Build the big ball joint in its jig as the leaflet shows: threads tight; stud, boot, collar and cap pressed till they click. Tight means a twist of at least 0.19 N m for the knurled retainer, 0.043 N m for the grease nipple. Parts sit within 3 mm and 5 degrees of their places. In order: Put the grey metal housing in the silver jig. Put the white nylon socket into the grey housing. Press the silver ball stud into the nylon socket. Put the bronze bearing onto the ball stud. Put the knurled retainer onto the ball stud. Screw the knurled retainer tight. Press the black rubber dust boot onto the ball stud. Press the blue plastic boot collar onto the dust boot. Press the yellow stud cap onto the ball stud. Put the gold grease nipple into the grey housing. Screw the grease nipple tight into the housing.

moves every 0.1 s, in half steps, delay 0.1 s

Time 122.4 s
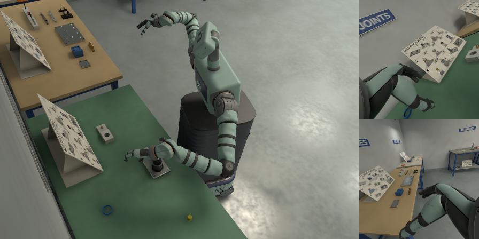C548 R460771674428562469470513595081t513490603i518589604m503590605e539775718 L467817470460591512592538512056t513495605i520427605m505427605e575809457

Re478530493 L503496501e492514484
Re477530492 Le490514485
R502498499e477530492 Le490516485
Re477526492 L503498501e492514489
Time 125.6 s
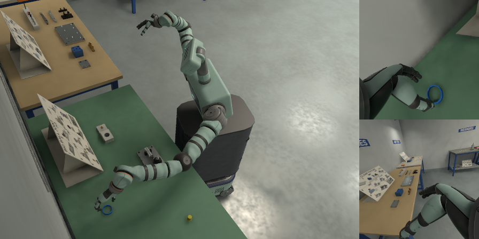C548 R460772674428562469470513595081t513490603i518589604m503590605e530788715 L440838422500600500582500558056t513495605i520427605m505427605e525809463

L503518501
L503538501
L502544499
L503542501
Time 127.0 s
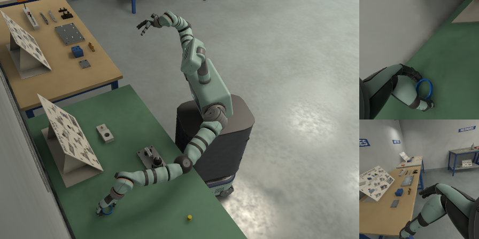C548 R460772674428562469470513595081t513490603i518589604m503590605e530788715 L440851422500600500582500558054t513495605i520428605m505427605e526815464

Lt500495500i500505500m500505500
Li500505500m500505500
Li500505500m500505500
Lt500495500i500505500m500505500
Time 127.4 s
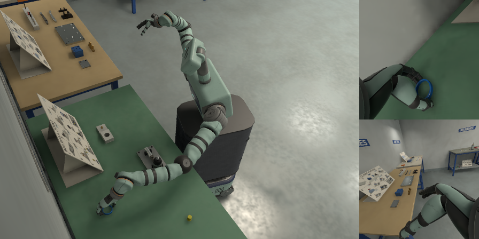C548 R460772674428562469470513595081t513490603i518589604m503590605e530788715 L439851422500600500582500558048t512493605i520432605m505433605e526815464

Li500505500m500505500
Lt500499500i500505500m500499500
Li500505500m500499500
Li500506500
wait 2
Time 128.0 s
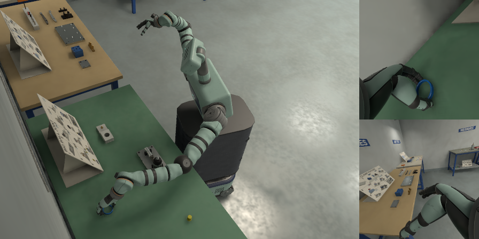C548 R460772674428562469470513595081t513490603i518589604m503590605e530788715 L439851422499600500582501558045t512492605i520435606m505435605e526815464

Li500506499
Li499507499
hold
Lt500496500i499501500m500501500
Lt501492500i499503500m500503500
Lt501490499m500504499
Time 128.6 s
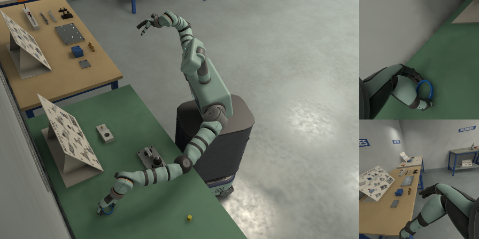C548 R460772674428562469470513595081t513490603i518589604m503590605e530788715 L439851422500600500582500558043t512492604i520437605m505435605e526815464

Li500505499m500504499
Lt501491499i500506499m500504499
hold
hold
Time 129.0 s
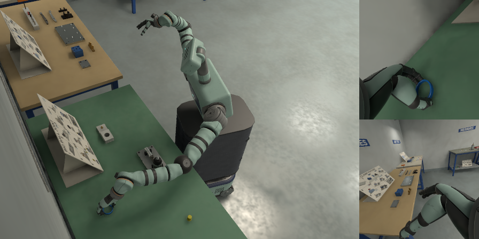C548 R460772674428562469470513595081t513490603i518589604m503590605e530788715 L439851422499600500582501558041t513491604i520437605m505436605e526815464

L508482503
L516460509502498499500
L537444528504494503500
L560440545506490503500
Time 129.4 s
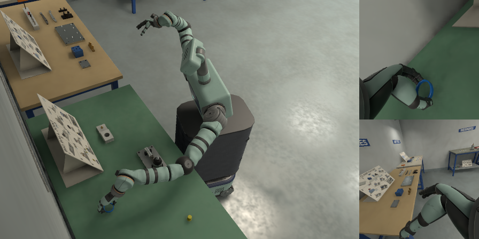C548 R460772674428562469470513595081t513490603i518589604m503590605e530788715 L442845423499600501581500559041t513491604i521438605m505436605e528814462

L573442557509490504500
L574448563512488505500
L570452569511484503500
L567452571508480503500
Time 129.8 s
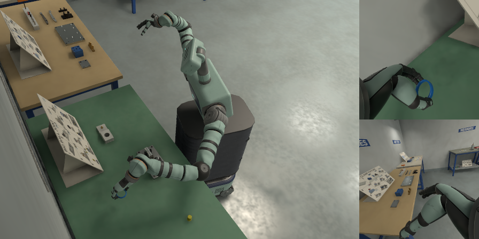C548 R461771674428562469470513595081t513490603i518589604m503590605e530788715 L456834437494600506575501566041t513491604i521438605m505436605e546812454

L564452575504478500500
L563454580502478499500
L564458579500480496500
L566462578499480494500
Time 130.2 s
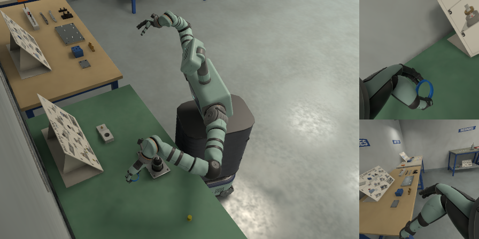C548 R460772674428562469470513595081t513490603i518589604m503590605e530788715 L470825454492600505563501577041t513491604i521438605m505436605e557803450

L571468578498482492500
L572474577497486490500
L573480575495488491500
L569486567496488493500
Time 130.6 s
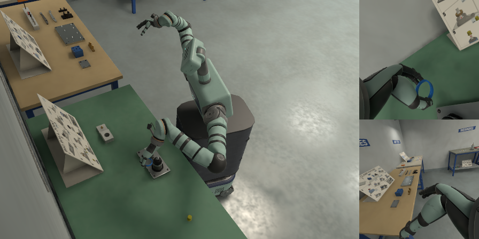C548 R460772674428562469470513595081t513490603i518589604m503590605e530788715 L485819471496600501553501585041t513491604i521438605m505436605e561791451

L553498549499490494500
L535508531500494496500
L519506515501496497500
hold
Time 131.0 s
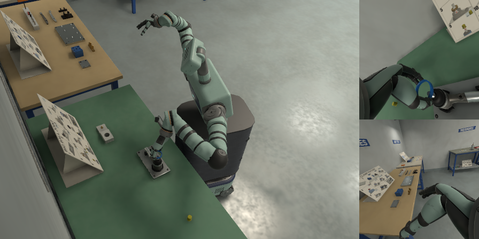C548 R460772674428562469470513595081t513490603i518589604m503590605e530788715 L495819481499600499548502588041t513491604i521438605m505436605e562785452

hold
hold
L503514501
L501532502
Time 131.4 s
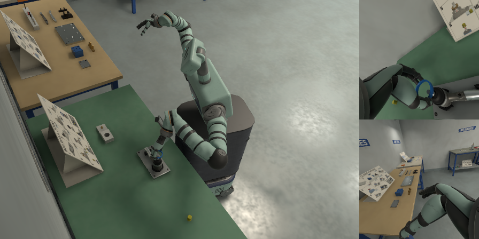C548 R460772674428562469470513595081t513490603i518589604m503590605e530788715 L495820481499600499547501588041t513491604i521438605m505436605e562785452

L500542500
L502542499
L503532501
L503522501
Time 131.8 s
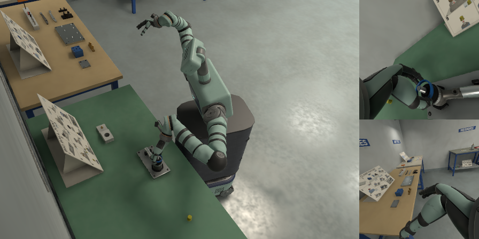C548 R460772674428562469470513595081t513490603i518589604m503590605e530788715 L495829481500600499547501588041t513491604i521438605m505436605e561788451

L503518501
L503516501
L502508499
hold
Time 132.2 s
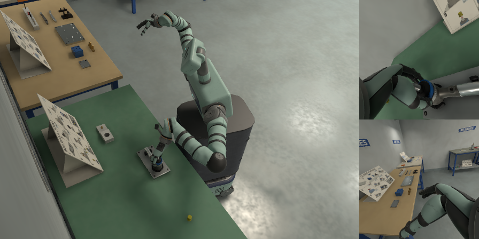C548 R460772674428562469470513595081t513490603i518589604m503590605e530788715 L495833481500600499547501588041t513490604i521438605m505436605e561790451

hold
L503504501t500487499i499507499m500506499
L502510499t501474495i498513497m500512497e498518496
L502512499t503462489i497520495m499518494e496520497
L502516499t503459487i497521494m499519493e496510500
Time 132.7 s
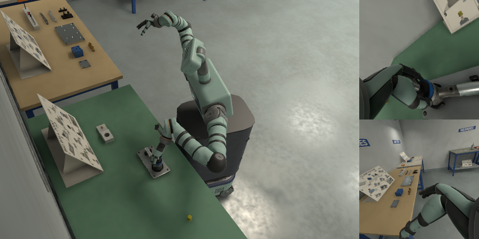C548 R460772674428562469470513595081t513490603i518589604m503590605e530788715 L495834481499600499547501588040t512490604i521438605m505437605e561792451

L502516499502500499500t503459486i497521494m499519493e497508499
hold
Lt505459486
hold
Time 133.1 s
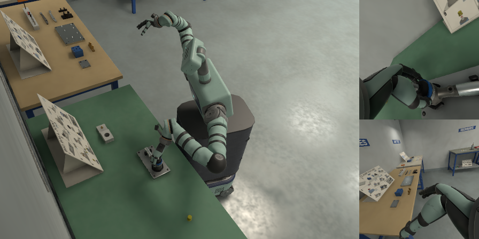C548 R461772675428562469470513595081t513490603i518589604m503590605e530788715 L495835481499600499547501588038t512489604i520439605m505438604e561792451

L504510500
L504506500
L504502500
L504498500
L504496500t503468492i499516496m500514496
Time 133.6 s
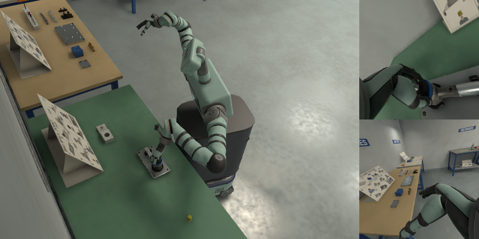C548 R460772674428562469470513595081t513490603i518589604m503590605e530788715 L495834481499600500547501588038t513489604i520439605m504438604e561792451

L504496500t500489499i500506499m500505499
Lt500501500i500499500m500499500
Li499499500
Lt500501500i499498500m500498500
